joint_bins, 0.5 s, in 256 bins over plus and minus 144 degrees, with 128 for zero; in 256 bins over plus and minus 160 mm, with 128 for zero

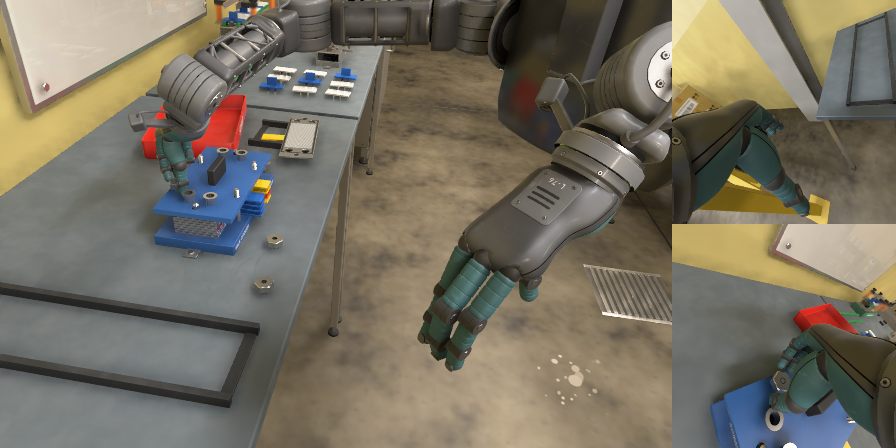R joints 84 44 -90 83 57 -109 127, 595 -359 86, 0 0 -100, -2 -100 0, 38, tips 15 21 124, 24 73 125, 6 74 125, -10 40 66. L joints 59 56 -39 126 57 -98 51, 496 235 229, 0 0 -100, -100 0 0, 96, tips 15 12 123, 21 -106 124, 4 -106 125, -12 -107 122. Torso joints 262. Base. Camera 792 433 533, -46 -69 -56, -85 53 5

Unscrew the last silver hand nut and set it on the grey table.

128 128 128 127 128 127 129 66 128 134 128 128 121 128 128 123 128 128 128 128 128 128 128 128 128 128 128 255 128 128 128 128 128 128 128 128 128 128 128 128 128 128 128 128
